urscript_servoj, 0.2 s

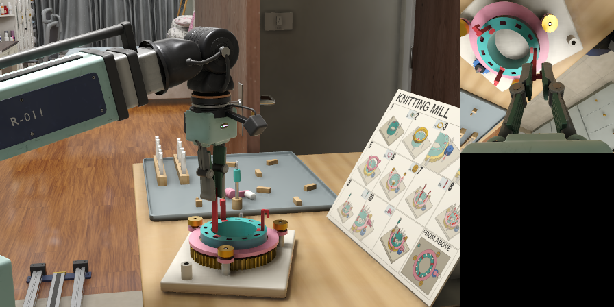R joints 16 102 17 17 0 -102 72, 516 -133 151, 0 0 -100, -100 -4 0, 12. Torso joints 666. Base. Camera -260 -863 479, 72 64 -24, 66 -75 -1
servoj([0.2773, 1.7786, 0.017, 0.017, -0.0031, -1.7779, 1.2480])
rq_move(224)
set_torso([0.666])
set_base([0.000, 0.000, 0.0000])

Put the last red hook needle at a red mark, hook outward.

servoj([0.2774, 1.7678, 0.017, 0.017, -0.0029, -1.7669, 1.2480])
rq_move(255)
set_base([0.000, 0.000, -0.0001])
